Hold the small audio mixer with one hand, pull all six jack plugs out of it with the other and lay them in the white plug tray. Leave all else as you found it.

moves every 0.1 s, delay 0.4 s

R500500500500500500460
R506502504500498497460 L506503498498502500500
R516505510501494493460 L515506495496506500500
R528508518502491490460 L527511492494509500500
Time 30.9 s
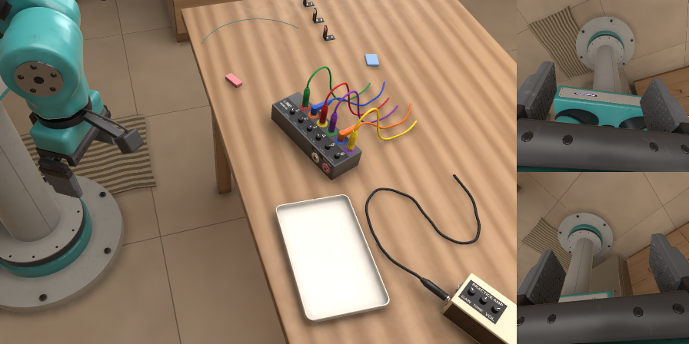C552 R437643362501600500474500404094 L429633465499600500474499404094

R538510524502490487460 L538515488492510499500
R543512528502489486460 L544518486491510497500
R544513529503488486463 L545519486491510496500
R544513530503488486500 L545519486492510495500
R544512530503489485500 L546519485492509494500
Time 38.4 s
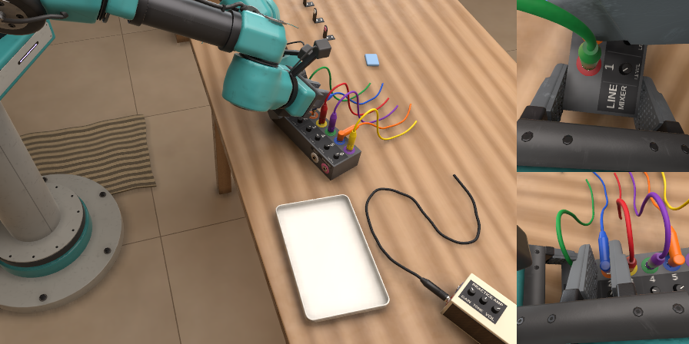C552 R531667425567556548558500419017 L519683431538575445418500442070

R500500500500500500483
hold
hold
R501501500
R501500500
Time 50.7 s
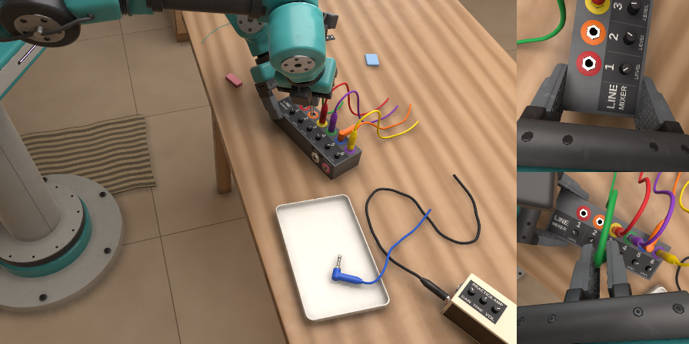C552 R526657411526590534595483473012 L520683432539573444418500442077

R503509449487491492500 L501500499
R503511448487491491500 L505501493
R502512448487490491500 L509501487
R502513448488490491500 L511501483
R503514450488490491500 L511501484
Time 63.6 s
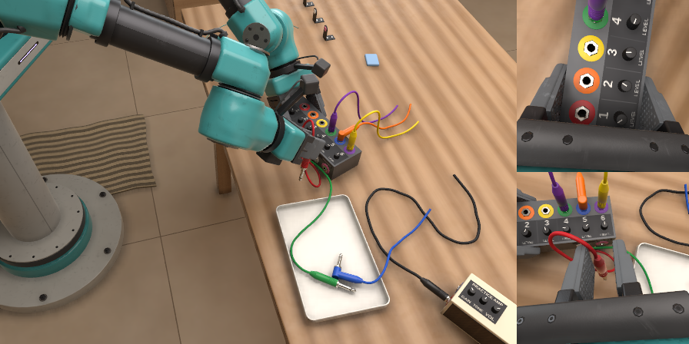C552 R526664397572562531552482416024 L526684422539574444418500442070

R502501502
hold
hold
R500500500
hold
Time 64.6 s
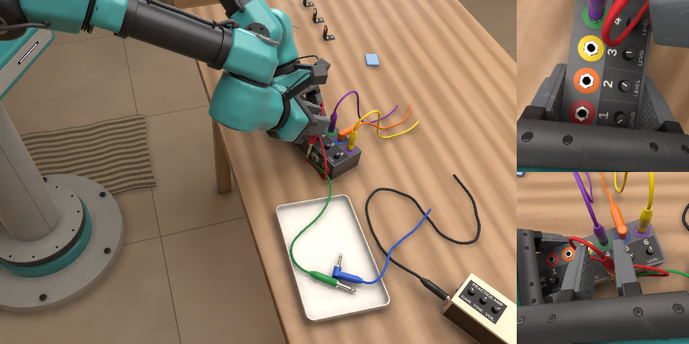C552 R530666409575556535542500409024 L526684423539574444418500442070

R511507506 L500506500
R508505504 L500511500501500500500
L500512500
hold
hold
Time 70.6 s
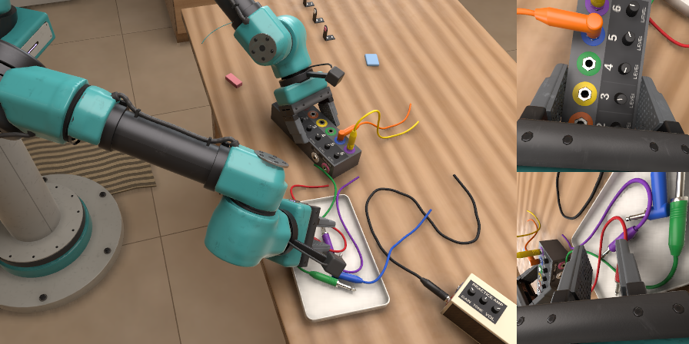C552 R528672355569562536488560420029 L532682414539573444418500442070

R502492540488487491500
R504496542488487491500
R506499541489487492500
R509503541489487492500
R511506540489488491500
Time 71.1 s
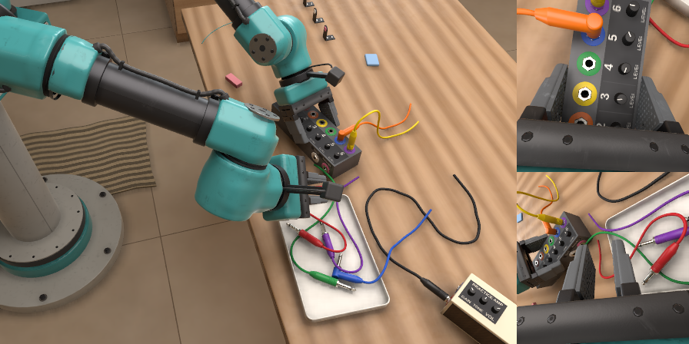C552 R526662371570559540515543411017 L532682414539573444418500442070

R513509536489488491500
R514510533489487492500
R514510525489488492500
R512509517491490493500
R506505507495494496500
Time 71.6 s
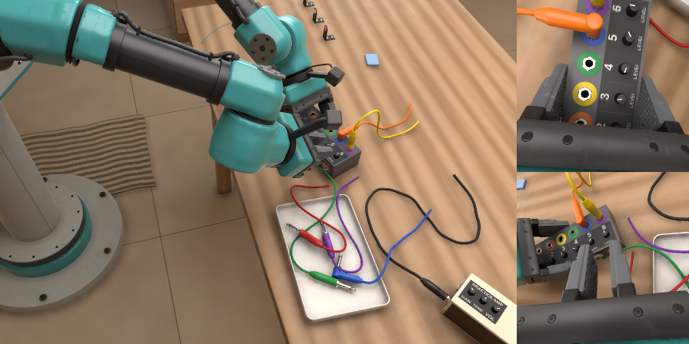C552 R530664393569557544542519411017 L532682414539573444418500442070

R502501502
hold
R500501500500500500500
R500500500
R501500500
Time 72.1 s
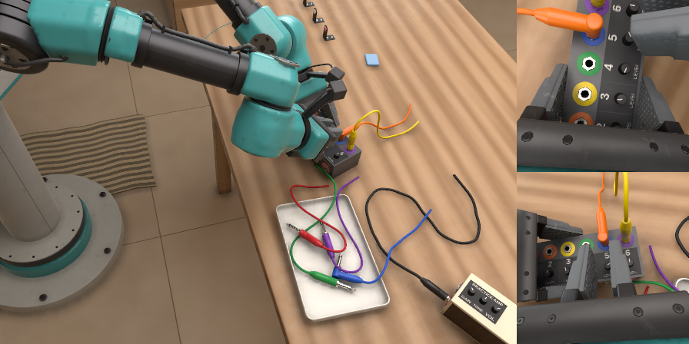C552 R536668403568556548558500418017 L532682414539573444418500442070

R506503503
R511507507
R513510510
R513510510 L500500500500500500500
R510508508 L500506500
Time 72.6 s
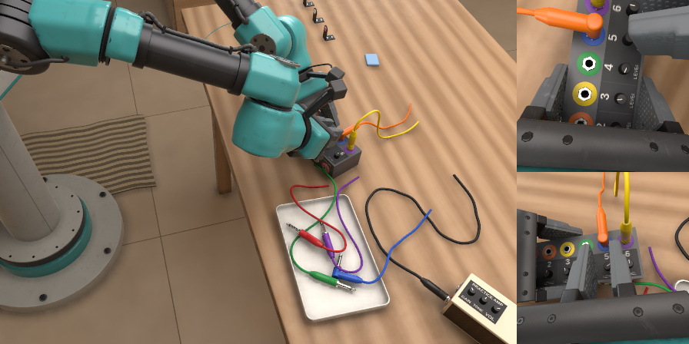C552 R537668403568556548558500418017 L532682414539573444418500442070

R507505505 L500511500501500501500
L500512500
hold
R501500500
R501501500500500500483
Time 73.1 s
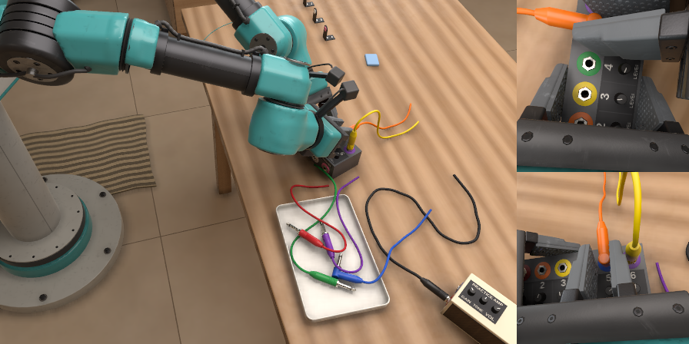C552 R543672408568556548558500418017 L532682414539573444418500442070

L500512500
hold
R500500500
R500499500
R500495500
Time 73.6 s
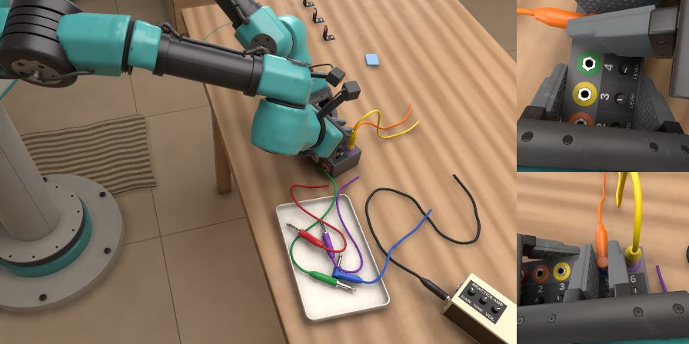C552 R543673408568556548558500418012 L532683414539574444418500442070

R500489500
R500480500
R500473500 L500512500501500500500
R500469500
R501473500
R501484500
hold
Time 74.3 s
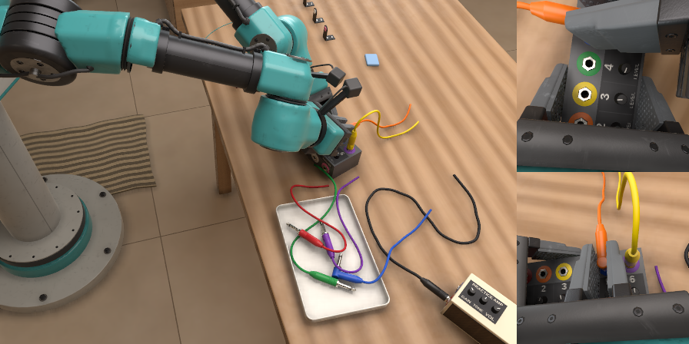C552 R543668408568556548558500418012 L532683414539574445418500442070

hold
R500501500
hold
R500498500501501501500
R500489497503506503500
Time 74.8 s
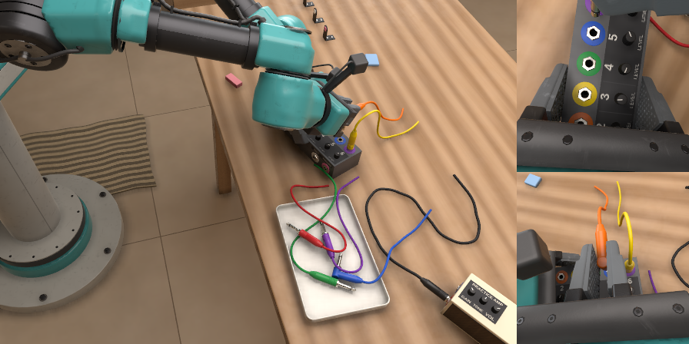C552 R543658408568556548558500418012 L532683414539574445418500442070

R499479492505511506500 L500511500
R496474482506513508500 L500506500500500499500
R494474471506514508500 L500501500499500499500
R492480463507515508500 L500500500
R490488459507515509500
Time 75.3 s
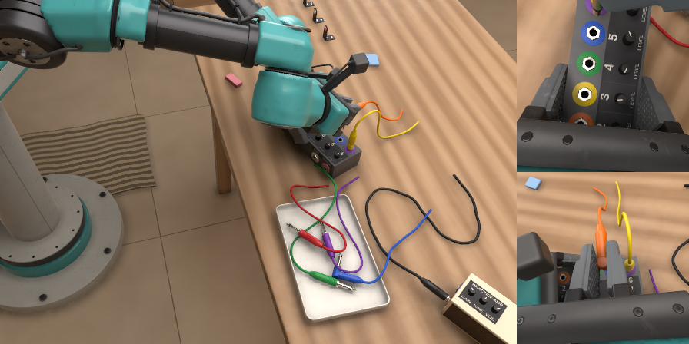C552 R543655407569557545553504415012 L532683414539574445418500442070

R489496457507515509500
R488501457507515509500
R489507456507515508500
R489510457507515508500
R489515458507515509500
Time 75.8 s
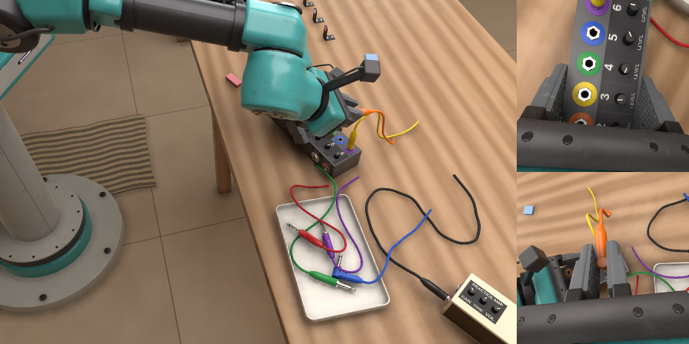C552 R538645387570564533523524406012 L532683414539574445418500442070

R489519460507515509500
R490524463507515508500
R490526465506515508500
R491530469507515509500
R492533474507515509500
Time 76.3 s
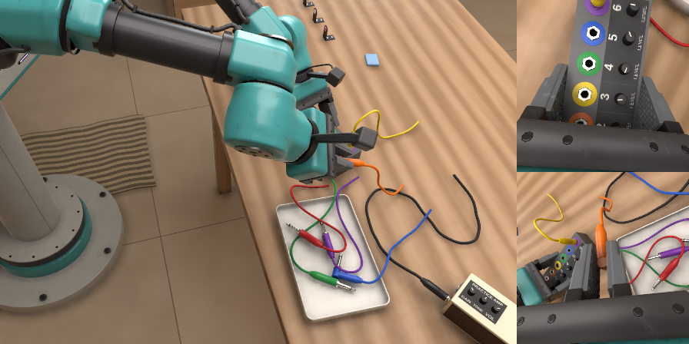C552 R533650365567570523494537407012 L532683414539574444418500442070

R494535480507515508500
R495532485506515508500
R497529491506514508500
R498525495506513507500
R498520498505511506500
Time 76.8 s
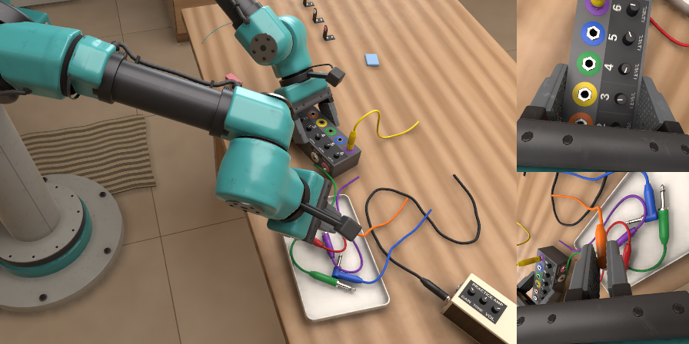C552 R529666349560578515462545419012 L532683414539573444418500442070

R499513499504509505517
R499509500503506504500
hold
hold
hold
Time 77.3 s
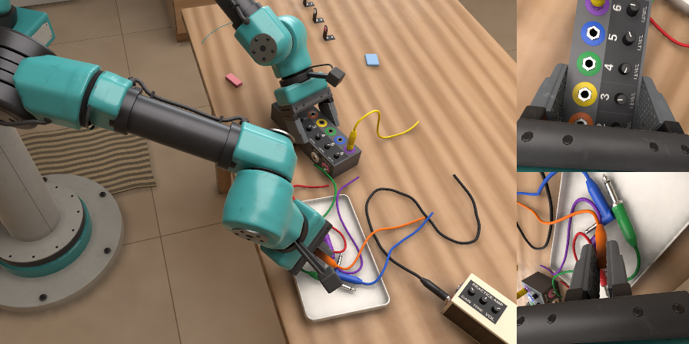C552 R527679345553584510439546436012 L532683414539573444418500442070

hold
hold
hold
hold
hold
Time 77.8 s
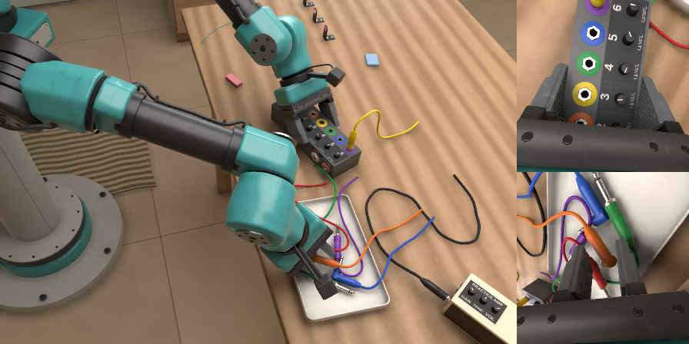C552 R527681345551585510435546439029 L532683414539573444418500442070

R499492501497494497500
R498485504493489493500
R497480509492487492500
R498480516492486492500
R500481521492486492500
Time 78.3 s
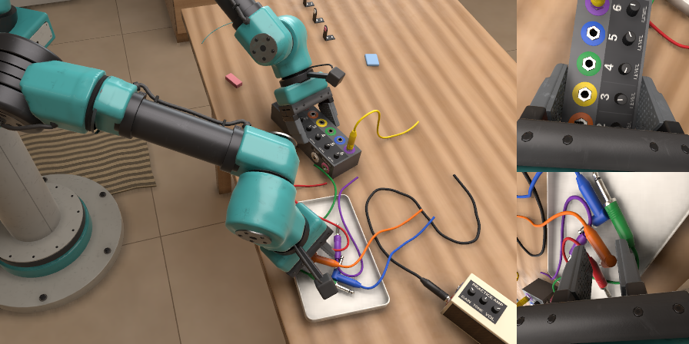C552 R527681345551585510436546438029 L532683414539573444418499442070

R502484526492487492500
R503487528492487492500
R505489530492487492500
R506492530492487493500
R506494531492486493500
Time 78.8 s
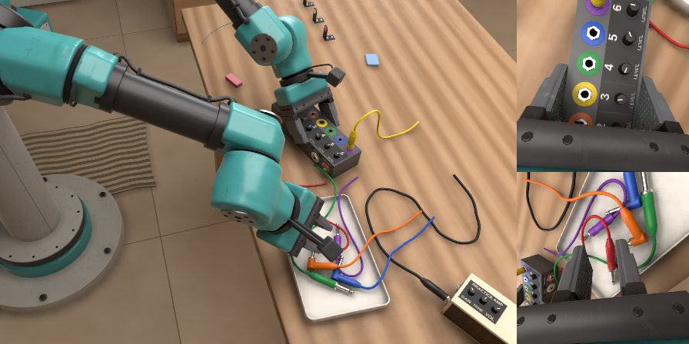C552 R526671353561578512462543418029 L532683414539574444418500443070

R506495531492486492500
R507495531493487492500
R508497532493486492500
R509498531492486492500
R509499531492487492500
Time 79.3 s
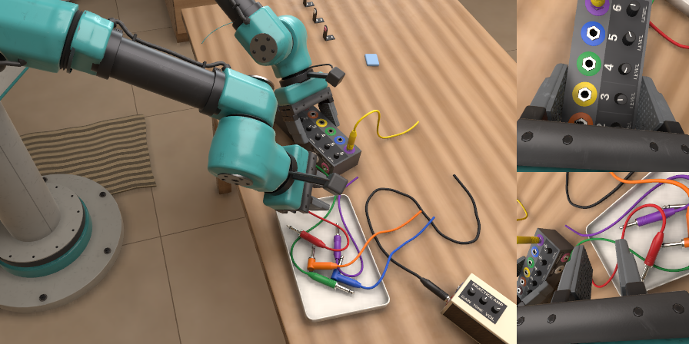C552 R529666369569571517490533406029 L532683414539573444418500443070

R509500531492486492500
R510502528492486492500
R511502525493487492500
R510503521493487492500
R509504514493488493500
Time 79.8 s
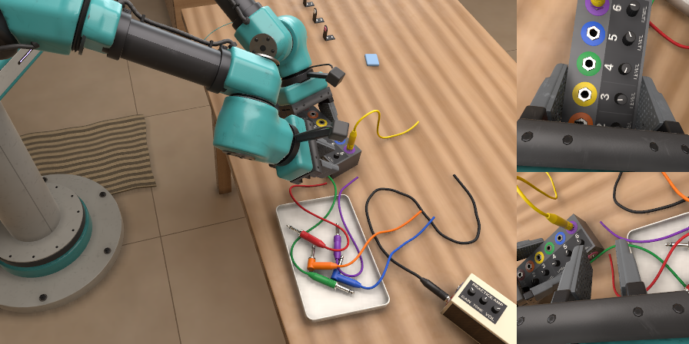C552 R533664387574563525518518403029 L532683414539573444418500442070

R506502507495492495500
hold
hold
hold
hold
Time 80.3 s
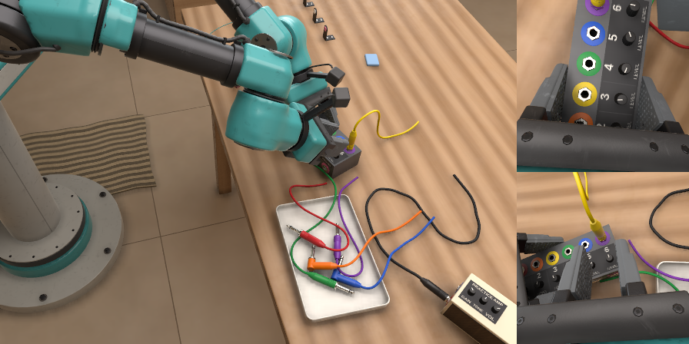C552 R538666397575556535542500409029 L532683414539573444418500442070

hold
R505504503
R511508506
R514511507
R514509506 L500501500
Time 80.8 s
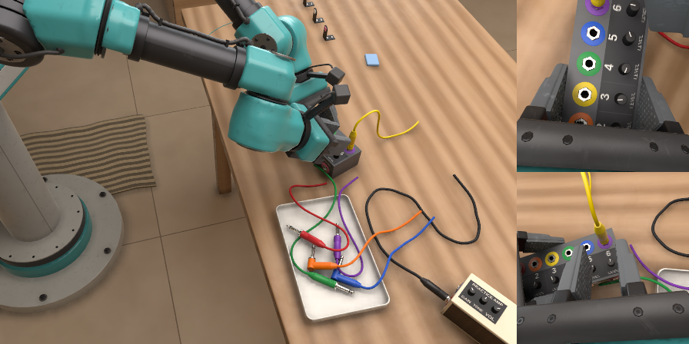C552 R538666398575556535543500410029 L532683414539573444418500442070

R511508505 L500506500
R507505503 L500511500501500500500
R504502501 L500512500
hold
hold
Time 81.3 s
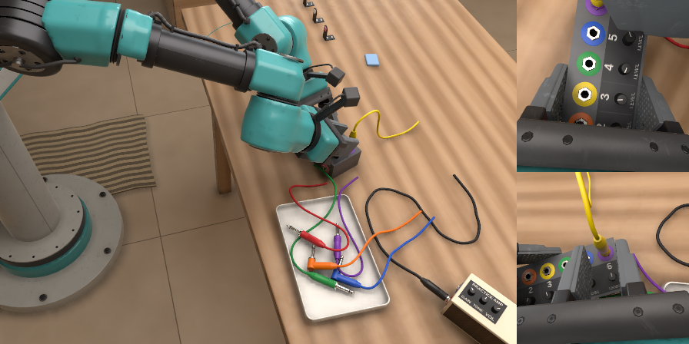C552 R544670401575556535543500410029 L532683414539573444418500443070

R500500500500500500471
hold
hold
hold
L500512500
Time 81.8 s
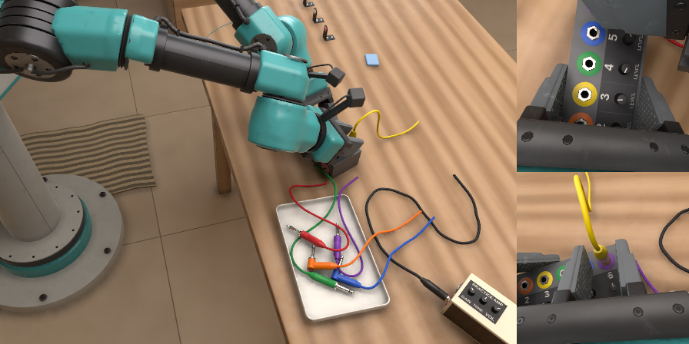C552 R546671401575556535543500410029 L532683414539574444418500443070

hold
R500500500
R500495500
R500489500
R500481500
R500474500
R500469499 L500512500501500500500
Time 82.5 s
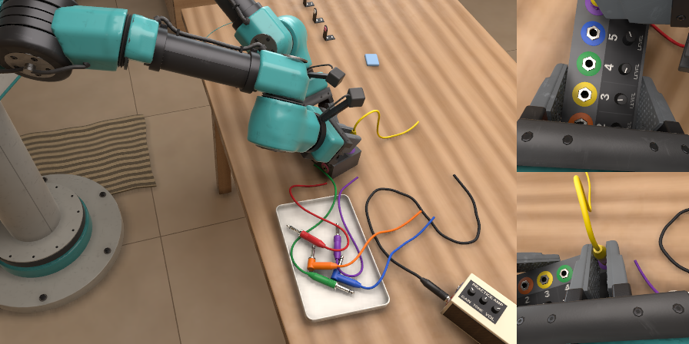C552 R545671401575556535543499410012 L532683414539574444418500443070

R501472500
R501485500
R500495500
hold
hold
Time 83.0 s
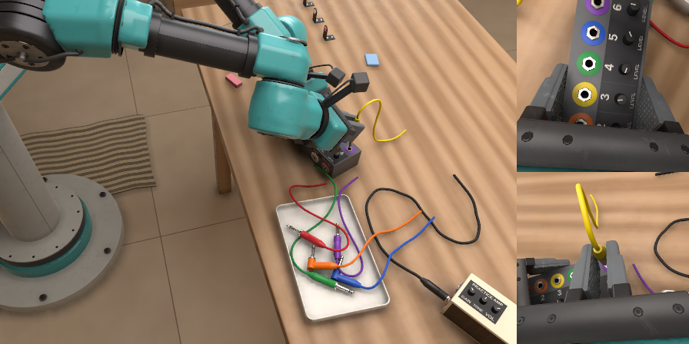C552 R545659401575556535543500410012 L532683414539574445418500442070

hold
hold
R497498491504504504500
R494496481508508508500 L500511500
R490498472510510510500 L500506500500500499500
R488504468510510511500 L500501500499500499500
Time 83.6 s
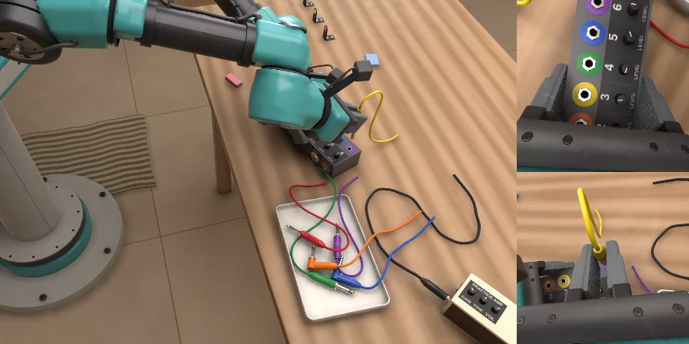C552 R545657401575556535543500410012 L532683414538574445418500442070

R487507465510511511500 L500500500
R487511466509511511500
R487513467509510511500
R487515467510510510500
R488517469510510510500 L501500499499500499500
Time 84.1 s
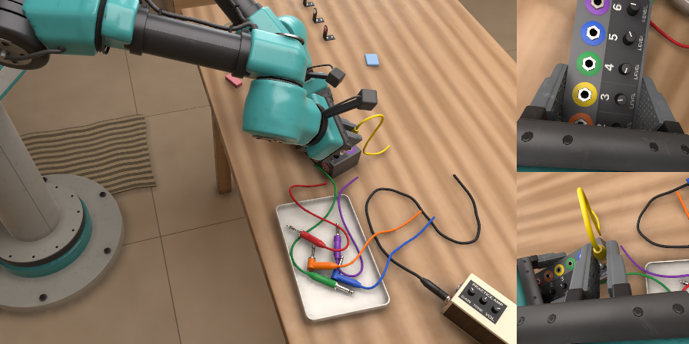C552 R540658386570563532524522405012 L532683414539574445418500442070

R489519472510510511500 L501500500
R490521476510510511500
R491521480510510510500
R493522486509510510500
R496520491509510510500
